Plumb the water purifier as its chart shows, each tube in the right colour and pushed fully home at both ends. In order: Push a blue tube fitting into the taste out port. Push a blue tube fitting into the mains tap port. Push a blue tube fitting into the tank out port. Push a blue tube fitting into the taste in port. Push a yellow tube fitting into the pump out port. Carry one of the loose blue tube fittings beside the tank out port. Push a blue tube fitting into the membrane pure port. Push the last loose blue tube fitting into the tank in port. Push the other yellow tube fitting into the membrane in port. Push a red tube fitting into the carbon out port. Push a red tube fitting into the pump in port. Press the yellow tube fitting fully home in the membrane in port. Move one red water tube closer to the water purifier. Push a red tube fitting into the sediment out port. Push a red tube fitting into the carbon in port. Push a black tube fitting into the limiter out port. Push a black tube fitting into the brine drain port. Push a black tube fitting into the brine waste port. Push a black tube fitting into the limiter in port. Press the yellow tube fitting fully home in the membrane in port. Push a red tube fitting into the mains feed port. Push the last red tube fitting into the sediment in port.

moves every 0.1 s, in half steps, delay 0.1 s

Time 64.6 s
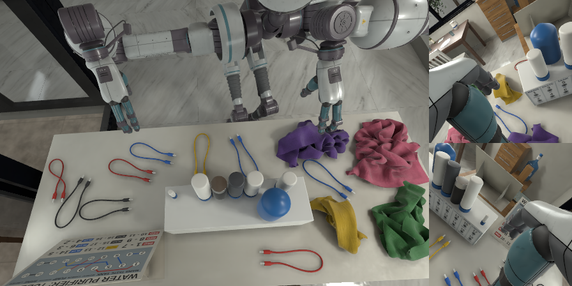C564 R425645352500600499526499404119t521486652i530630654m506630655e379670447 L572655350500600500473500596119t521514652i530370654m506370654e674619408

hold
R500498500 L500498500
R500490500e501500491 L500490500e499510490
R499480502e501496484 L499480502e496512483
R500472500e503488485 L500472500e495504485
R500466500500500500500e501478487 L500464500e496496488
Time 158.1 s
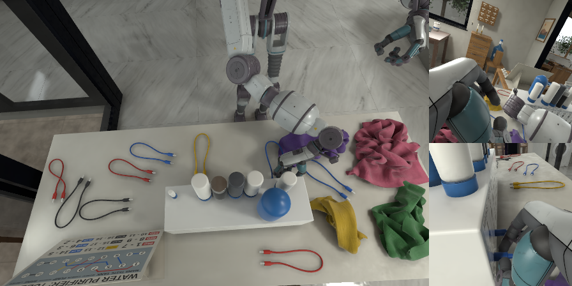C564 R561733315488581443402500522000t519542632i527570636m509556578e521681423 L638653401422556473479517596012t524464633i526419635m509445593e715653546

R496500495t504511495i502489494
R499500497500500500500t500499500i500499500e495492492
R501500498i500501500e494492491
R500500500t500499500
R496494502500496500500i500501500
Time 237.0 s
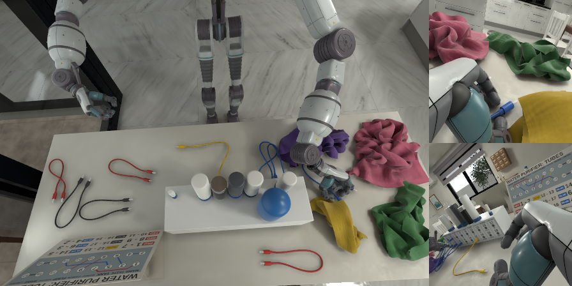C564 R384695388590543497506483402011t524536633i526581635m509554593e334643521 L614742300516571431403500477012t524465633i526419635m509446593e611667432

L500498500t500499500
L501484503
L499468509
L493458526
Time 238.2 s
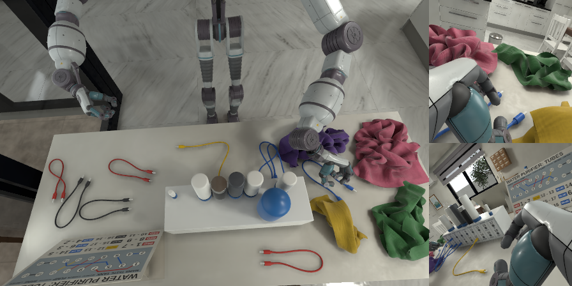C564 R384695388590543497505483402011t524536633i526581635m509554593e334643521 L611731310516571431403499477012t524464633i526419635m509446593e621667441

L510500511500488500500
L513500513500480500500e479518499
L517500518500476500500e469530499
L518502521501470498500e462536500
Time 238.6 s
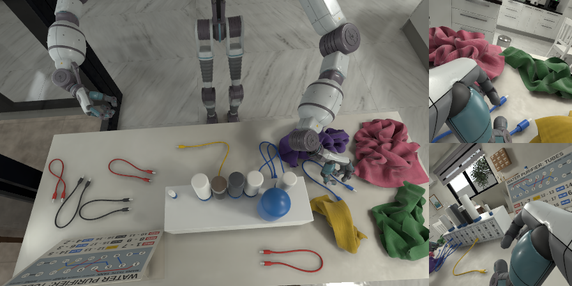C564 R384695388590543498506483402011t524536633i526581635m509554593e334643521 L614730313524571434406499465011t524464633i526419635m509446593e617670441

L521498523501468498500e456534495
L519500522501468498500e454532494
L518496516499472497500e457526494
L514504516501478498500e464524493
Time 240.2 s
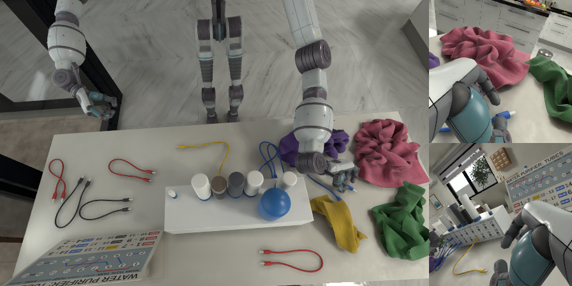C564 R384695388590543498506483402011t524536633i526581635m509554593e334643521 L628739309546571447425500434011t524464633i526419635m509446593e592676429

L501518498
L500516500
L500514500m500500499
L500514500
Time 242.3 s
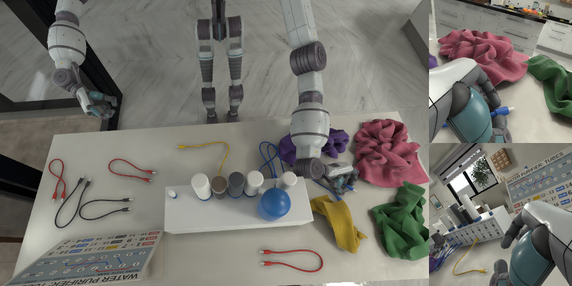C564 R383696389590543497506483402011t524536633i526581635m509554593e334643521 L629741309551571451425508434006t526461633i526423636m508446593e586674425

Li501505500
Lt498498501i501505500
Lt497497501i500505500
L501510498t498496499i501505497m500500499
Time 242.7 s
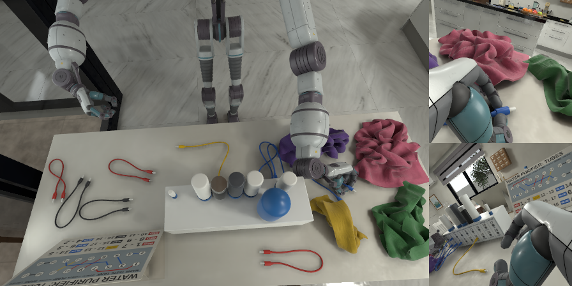C564 R383696389590543497506483402011t524536633i526581635m509554593e334643521 L629741309551571451425508435003t527460633i527428636m508446593e586674425

Lt499487494i503513492m501500496
Lt500479490i504520487
Lt501479490i504521487m500500496
Lt501479490m500500496
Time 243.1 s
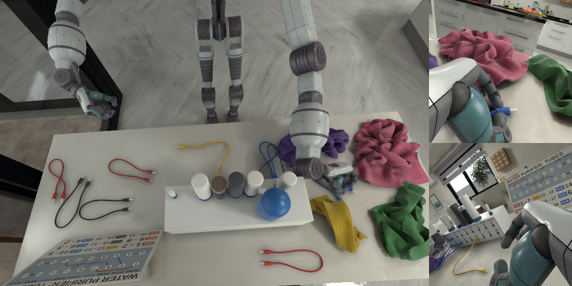C564 R383696389590543497506483402011t524536633i526581635m509554593e334643521 L629741309551571451425509435000t526458632i528430635m509445590e586674425

L501510498m500500496
Lt501478489m500500496
Lm500500496
hold
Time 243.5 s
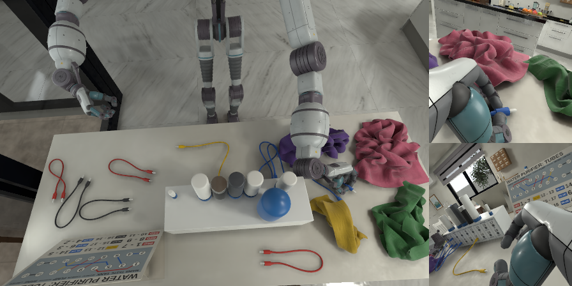C564 R383696388590543497506483402011t524536633i526581635m509554593e334643521 L629741309551571451425509434000t526458632i527430636m508445585e587674425

Li505521486m500500496
hold
L503502495m500500496
L509490489
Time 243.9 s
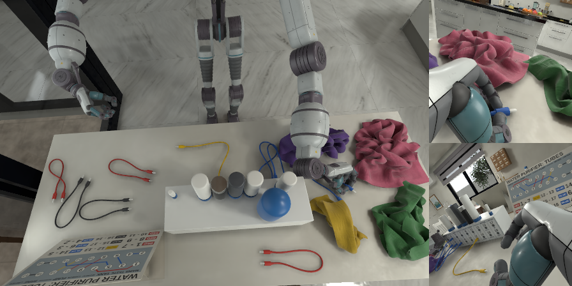C564 R383696388590543497506483402011t524536633i526581635m509554593e334643521 L629741309551571451425509434000t526458632i527430636m508445581e587674425

L515476484500502500500
L515464484502506501500t502481491i504519489m500499499
L515458488503508502500t502485494i503515492m500499498
L515456491503512502500t501489496i502512494
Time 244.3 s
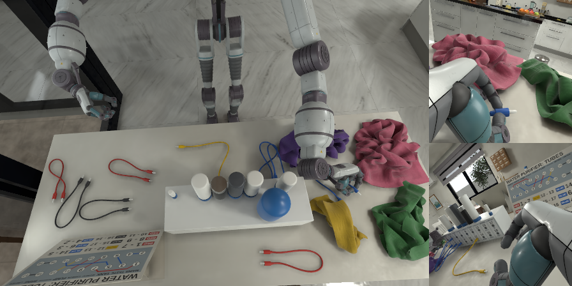C564 R384696388590543497505483402011t524536633i526581635m509554593e334643521 L632735306549572451423509437000t524458633i527430636m508444578e589672424

L513458491503514502500t501490496i502511494
L513464491503516502500t502489495i503512493
L508466491505516503500t502489495m500500501
L510466492505516503500i502511494
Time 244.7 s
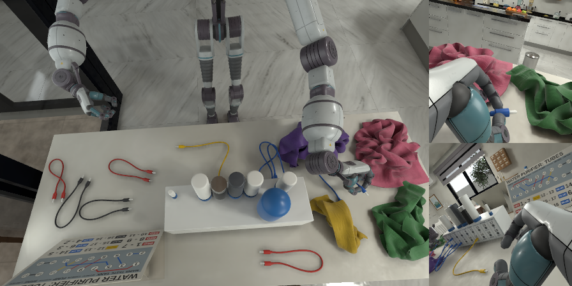C564 R384696388590543497505483402011t524536633i526581635m509554593e334643521 L634727304543574448417509445000t524458633i528430636m508444577e597672428

L507466493505516503500e540490516
L508468495505516503500e540488516
L506470494503516502500
L506472494503514502500t502490495
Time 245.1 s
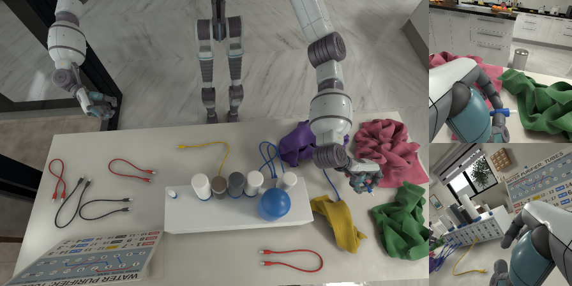C564 R384696388590543497505483402011t524536633i526581635m509554593e334643521 L635720303535577447411509455000t524458633i528430636m508444578e605670431

L505482496503510502500
hold
L500500500
hold
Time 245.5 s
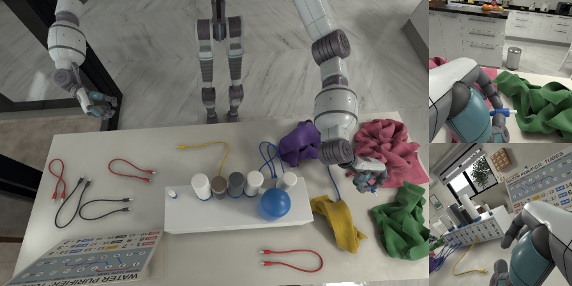C564 R384696388590543497506483402011t524536633i526581635m509554593e334643521 L636717302531579446409509461000t524458633i528430636m508444578e609669433

hold
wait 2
R500500500 L502502501
hold
hold
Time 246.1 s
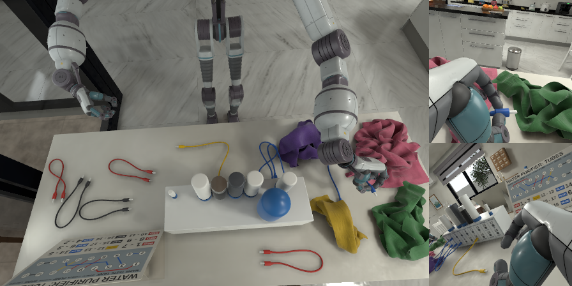C564 R384696388590543498506483402011t524536633i526581635m509554593e334643521 L636717302531578446409509461000t524458633i528430636m508444578e609669433

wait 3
L500490500500502500500
L497480501499502502500
L499466502501504503500
L498460503501504503500
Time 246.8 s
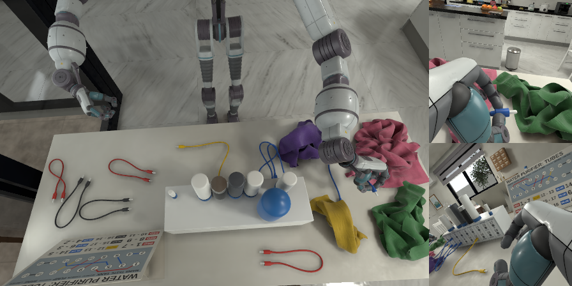C564 R384696388590543498506483402011t524536633i526581635m509554593e334643521 L636714302530578446408509461000t524458633i528430636m508444578e610669434

L498448503499506502500
L495440504498508503500e530484509
L495428504500508504500e534478510
L495418504500508504500t503488495i502512493e533476507
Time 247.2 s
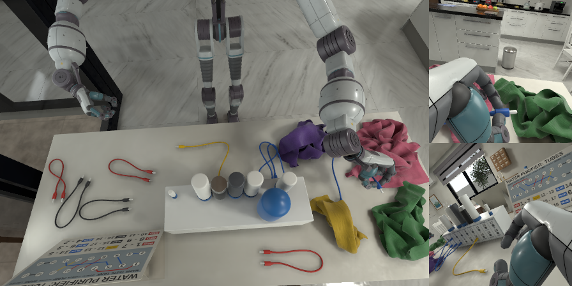C564 R384696388590543497505483402011t524536633i526581635m509554593e334643521 L635704302526579444406507465001t524458633i528430636m508444578e615666436

L495410504500510504500t503486494i502514492e533476507
L494400506498512506500t504484492i503516490e533470507
L493396507500512504500t504482491i504518489e530468505
L493396507500512504500t504480490i505520488e527468503
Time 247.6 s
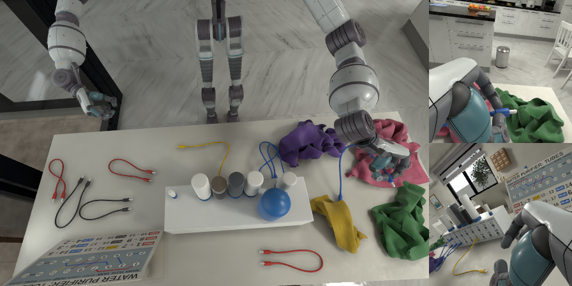C564 R384695388590543497506483402011t524536633i526581635m509554593e334643521 L633682304519579441404503473000t524458633i527430636m508444578e624659438

L488398507500514504500t504478488i505521486e526468500
L488394507499514502500e526464500
L489398510499514502500t503480489i504520487e524464499
L485398512501516503500t504478488i505521486e523464501
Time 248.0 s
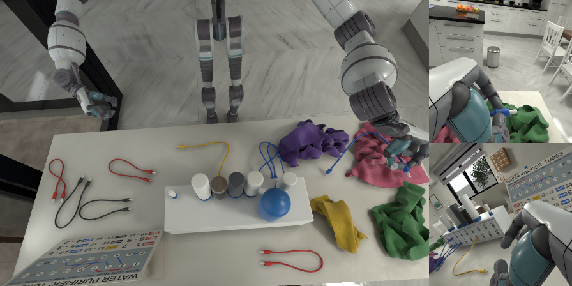C564 R384696388590543498506483402011t524536633i526581635m509554593e334643521 L631663305513579440402501481000t524458633i527430636m508444578e628654438

L479402522502520501500t503480489i504520487e526468505
L471406531500522500500t503482491i503518489e527472513
L463420543500524500500t503484492i503516490e531478522
L455424552500528500500t503482491i503518489e534480529
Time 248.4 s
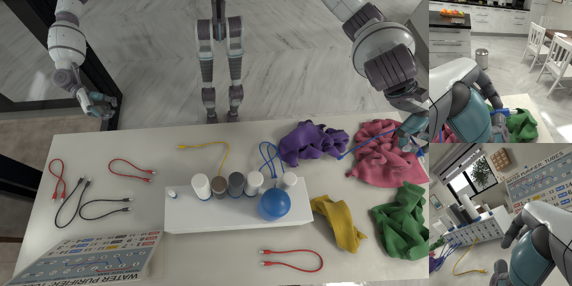C564 R384696388590543498506483402011t524536633i526581635m509554593e334643521 L626642309504579439400501494000t524458633i528430636m508444578e633647439

L449438560502530501500t503480489i502520487e535486534
L444446564502530501500t504477488i503522485e534490536
L437456564502532501500e531492534
L431466563502532501500e524494530
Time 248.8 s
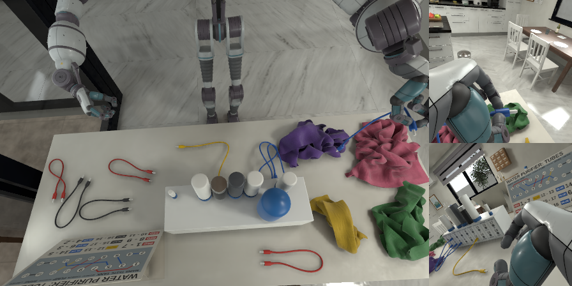C564 R384696388590543497505483402011t524536633i526581635m509554593e334643521 L615628321491579439401501515000t524458633i528431636m508444578e640644446

L424476558502530501500i505521486e515498521
L417480551503530499500e505500510
L410494544504528500500e497504498
L405500537504526500500
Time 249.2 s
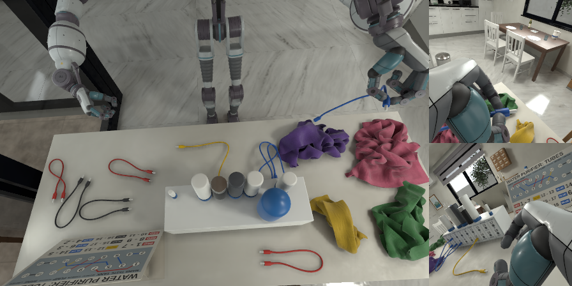C564 R384696388590543497506483402011t524536633i526581635m509554593e334643521 L596621335477579444408501539000t524458633i527430636m508444578e644643450

L404508531506526499500
L402510527506524499500
L401516524506522499500e472512473
L399518521506522499500t504479489i504520487e470512469
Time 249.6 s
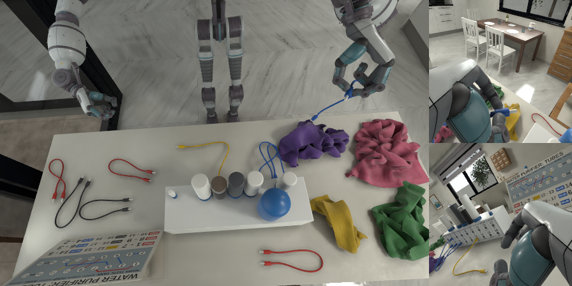C564 R384696388590543498506483402011t524536633i526581635m509554593e334643521 L578622342470581450415501553000t524458633i527430636m508444578e640645447

L402516520506522499500i504521486e468512468
L402518520504522498500i504520487e465516466
L402516520503522499500t504483491i503517489e461516465
L402518520504522498500e459516464
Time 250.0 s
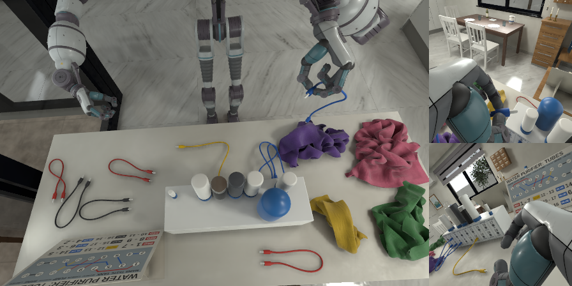C564 R384696388590543498506483402011t524536633i526581635m509554593e334643521 L553626347463583458426501567000t524458633i528430637m508444578e631649438

L402518520504520498500t503488494i502513492m500500499e454514464
L403522521504520498500t502490495i502511494e452514464
L403524521503518499500e451518466
L403530521503516499500t502488495i502512493m500500501e448520466
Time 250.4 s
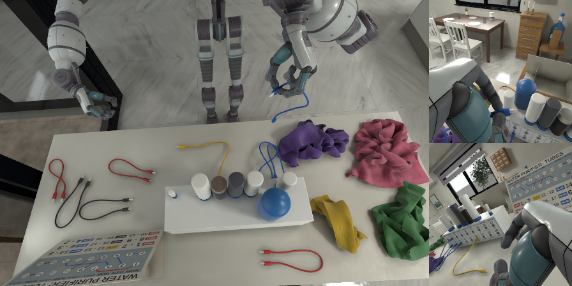C564 R384696388590543498506483402011t524536633i526581635m509554593e334643521 L532631352459585466436500577000t524458633i527430636m508444577e621652430

L403532521501512498500t502489495i502510494e444520469
L406536520501510498500e444522473
L414540519503508499500e446524477
L423542517503506499500e448526481
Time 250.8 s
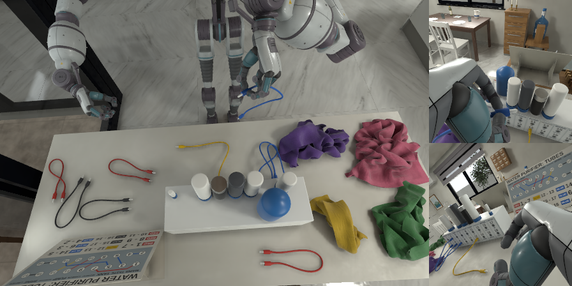C564 R384695388590543498506483402011t524536633i526581635m509554593e334643521 L514637356458585470442501582000t524458633i527430636m508444578e612655425

L431540515500504500500e452524486
L439534513t503487494i503513492e457520489
L450532511t503485493i503515491
L459528509t502488495i502511493
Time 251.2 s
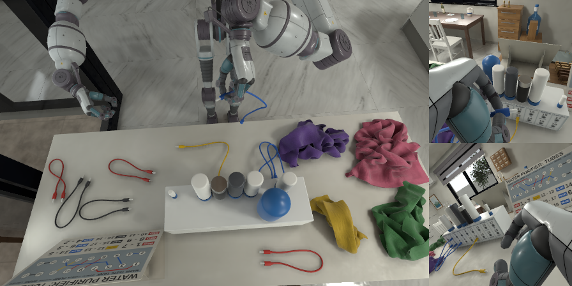C564 R384696388590543498506483402011t524536633i526581635m509554593e334643521 L497646360457586472445500584000t525458633i528431636m508444578e599662421

L466522509t502489495
L477518506
L491518506i501511494
L507522504
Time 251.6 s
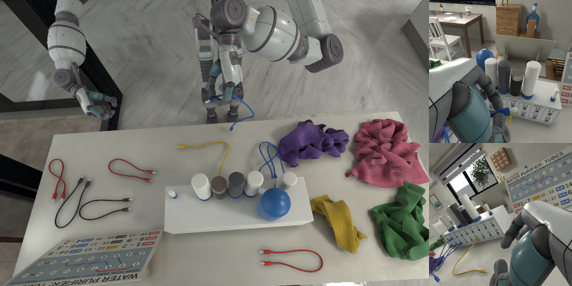C564 R384696388590543498506483402011t524536633i526581635m509554593e334643521 L491650361457586471445500584000t525458633i528431636m508444578e596664421

L517528506500498500500
L522534507500496500500e524512522
L525544509500496500500e531514529
L531552508500494500500e536520537
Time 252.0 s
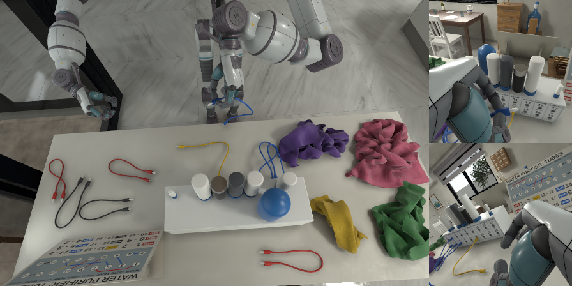C564 R384696388590543497506483402011t524536633i526581635m509554593e334643521 L494657363458586471443500583000t525458633i527431636m508444578e601667427

L538562510500492500500e537524545
L544568509500490500500e541526550
L551574506500486500500e541526555
L557578503500482500500e540526556
